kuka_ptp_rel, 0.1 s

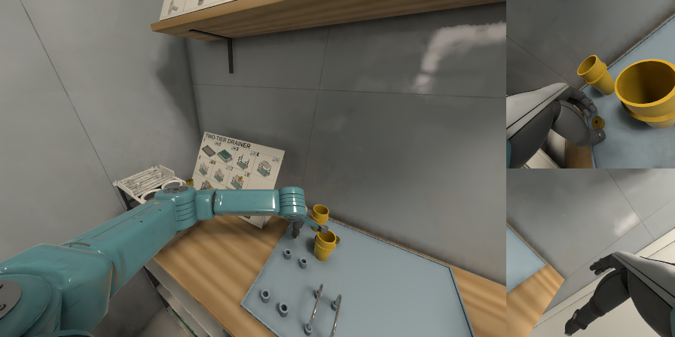R joints 40 75 -8 130 51 -75 39, 522 -375 232, 33 -11 -94, 95 2 33, 96, tips 15 -12 123, 24 105 124, 6 106 125. L joints 78 33 -75 96 35 -80 71, 612 152 34, 0 0 -100, -99 -15 0, 36, tips 15 -21 125, 24 -72 125, 7 -72 125. Torso joints 209. Base. Head 34 29. Camera 186 50 508, 73 48 -49, 55 -83 0

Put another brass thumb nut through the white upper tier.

L: PTP_REL {A1 -0.29, A2 -0.01, A3 -0.08, A4 -0.17, A5 -0.27, A6 0.30, A7 0.05}
L: GRIP(36.4)
